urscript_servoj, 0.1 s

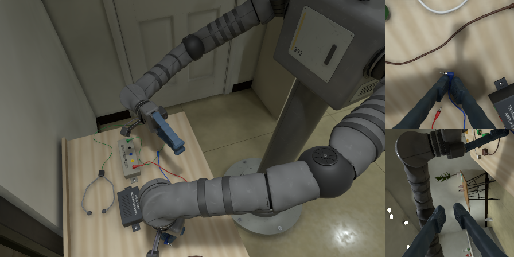R joints 55 23 -57 64 -61 83 -20, 580 39 209, -20 98 -1, -6 -2 -100, 16. L joints 84 17 -106 46 -107 87 45, 693 197 30, 0 0 -100, 68 -73 0, 4. Camera 723 413 784, -28 -56 -78, -89 45 0
servoj([0.9559, 0.3929, -0.9896, 1.1142, -1.0630, 1.4509, -0.3514]) # right
rq_move(222) # right
servoj([1.4633, 0.3009, -1.8424, 0.7952, -1.8697, 1.5220, 0.7940]) # left
rq_move(248) # left

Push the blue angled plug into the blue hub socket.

servoj([0.9608, 0.3672, -0.9944, 1.0933, -1.0662, 1.4413, -0.3521]) # right
servoj([1.5094, 0.3356, -1.8530, 0.8416, -1.8338, 1.5710, 0.5003]) # left
rq_move(254) # left
